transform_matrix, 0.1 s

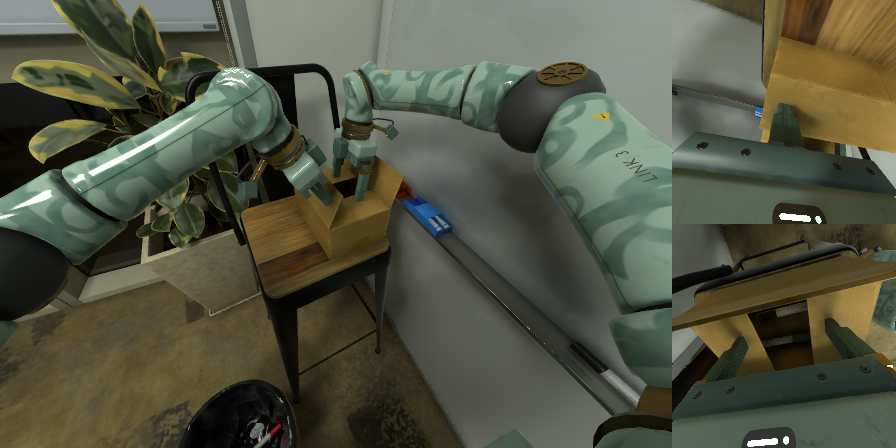R 672 -226 888, -1 14 -99, -99 -11 0, 108. L 574 -137 934, 5 -50 -86, 99 11 -1, 0. Base. Head -21 43. Camera 227 -29 1202, 68 -26 -68, -35 -94 0
right matrix: 0.108 -0.994 -0.012 0.672 -0.984 -0.109 0.141 -0.226 -0.142 -0.003 -0.990 0.888; gripper: 0.108
left matrix: -0.100 0.994 0.049 0.574 0.859 0.111 -0.500 -0.137 -0.502 -0.008 -0.865 0.934; gripper: 0.000
base: 0.000 0.000 0.000
head: -0.358 0.750

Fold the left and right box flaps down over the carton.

right matrix: 0.108 -0.994 -0.013 0.672 -0.984 -0.109 0.142 -0.225 -0.142 -0.003 -0.990 0.888
left matrix: -0.100 0.993 0.055 0.576 0.858 0.114 -0.500 -0.163 -0.503 -0.003 -0.864 0.914
